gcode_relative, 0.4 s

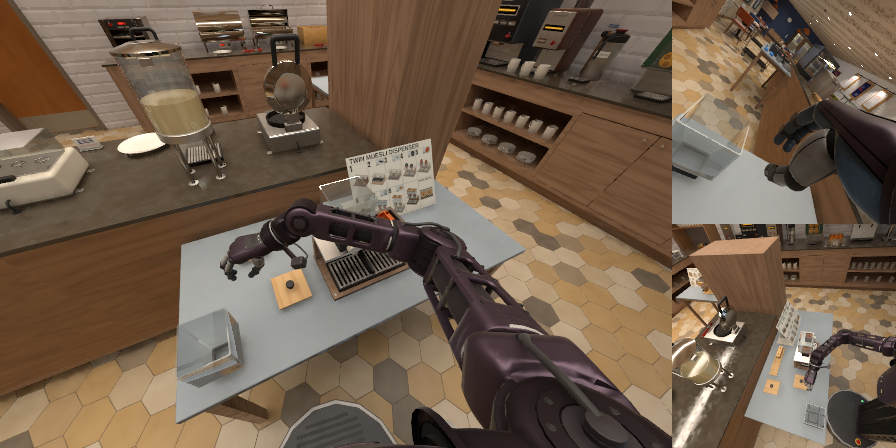R 444 114 274, 2 34 -94, 0 94 34, 23, tips 13 22 104, 20 57 105, 5 57 105, -8 34 55, -18 33 50. Base. Head -14 46. Camera 130 -22 713, 68 -17 -72, -25 -97 0

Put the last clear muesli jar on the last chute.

G91 G1 X-44.4 Y43.5 Z-46.9 A3.5 B0.9 C7.9 S22.5
